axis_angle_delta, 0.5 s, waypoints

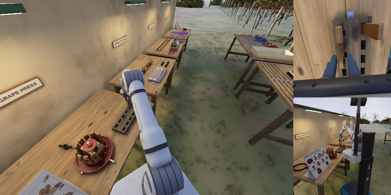R 730 -120 133, 0 0 -100, -79 -61 0, 24. Base. Camera -4 108 844, 64 -38 -67, -50 -86 0

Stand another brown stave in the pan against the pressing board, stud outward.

position: 0.0 0.1 0.1; gripper: 0.0
base: 0.0 0.0 0.0
